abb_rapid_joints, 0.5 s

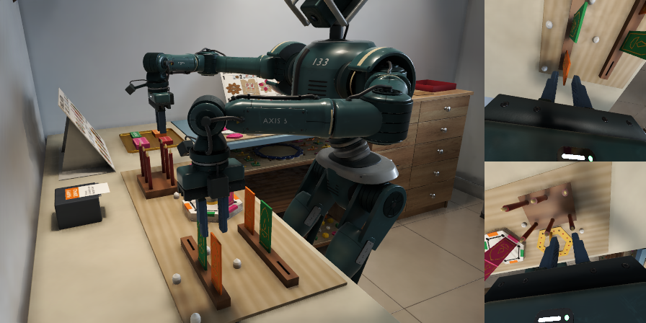R joints 92 52 -86 93 -88 96 -138, 492 -276 972, -1 0 -100, -1 -100 0, 25. L joints 88 50 -86 73 88 -93 -67, 548 351 941, -1 0 -100, -100 1 1, 26. Torso joints 368. Base. Camera 754 944 1294, -39 -86 -34, -91 41 -1
T_ROB_R: MoveAbsJ [91.8,51.6,-85.8,93.4,-88.5,95.9,-137.7], vmax, fine, tool0;
T_ROB_R: g_MoveTo 25.4;
T_ROB_L: MoveAbsJ [88.5,49.6,-86.3,73.3,88.2,-92.6,-66.8], vmax, fine, tool0;
T_ROB_L: g_MoveTo 26.1;
Set_torso [368.1];
Set_base [0.0,0.0,0.0];

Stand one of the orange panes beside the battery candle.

T_ROB_L: MoveAbsJ [86.6,49.6,-86.5,73.4,87.5,-90.6,-66.7], vmax, fine, tool0;
T_ROB_L: g_MoveTo 17.8;
